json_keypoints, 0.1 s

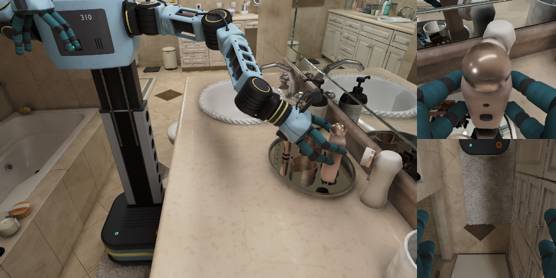R 345 16 1288, 0 0 -100, 0 100 0, 112, tips 19 -66 131, 19 66 131, -19 66 131, -19 -66 131. L 562 709 1077, 29 81 -50, 94 -34 0, 38, tips 19 27 130, 19 -27 131, -19 -27 131, -19 27 131. Camera 1031 431 1420, -84 -1 -54, 1 100 -5
{"right": {"points": [345.2, 16.4, 1407.7, 345.4, -49.8, 1287.9, 345.5, 81.9, 1287.6], "thumb": [18.6, -65.8, 131.2], "index": [18.6, 65.7, 131.2], "middle": [-18.6, 65.7, 131.2], "ring": [-18.6, -65.7, 131.2]}, "left": {"points": [526.5, 611.8, 1137.5, 588.8, 699.6, 1077.2, 534.2, 719.3, 1077.4], "thumb": [18.6, 27.3, 130.4], "index": [18.6, -27.0, 130.9], "middle": [-18.6, -27.0, 131.2], "ring": [-18.6, 27.1, 131.0]}}

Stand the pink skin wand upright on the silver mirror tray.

{"right": {"points": [345.1, 16.2, 1407.8, 345.2, -49.8, 1287.9, 345.2, 81.9, 1287.7]}, "left": {"points": [523.1, 610.8, 1121.7, 578.5, 701.1, 1061.3, 537.7, 715.8, 1061.4], "thumb": [18.6, 12.0, 126.1], "index": [18.6, -2.7, 123.1], "middle": [-18.6, -2.3, 122.6], "ring": [-18.6, 1.7, 122.6]}}
